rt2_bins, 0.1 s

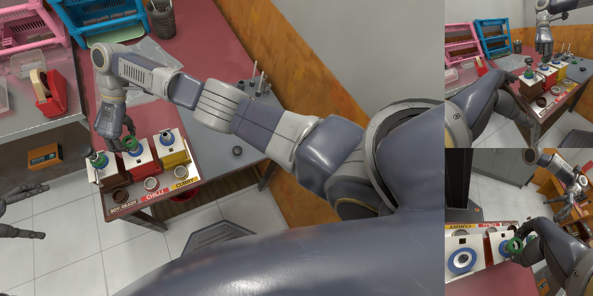R 476 131 187, 0 0 -100, -77 64 0, 35, tips 15 19 125, 24 69 126, 6 69 125, -10 42 56, -22 42 51. L 349 374 191, 4 -61 -79, -92 28 -26, 96, tips 15 12 123, 21 -106 124, 4 -106 125, -13 -107 122, -28 -104 102. Base. Head -22 64. Camera 91 -20 763, 40 -16 -90, -37 -93 0

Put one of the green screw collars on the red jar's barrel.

0 128 128 128 128 128 128 203 128 128 128 128 128 128 128 128 128 128 128 128 128 128 128 128 128 128 128 128 128 0 128 128 128 128 128 128 128 128 128 128 128 128 128 128 128 128 128 128 128 128
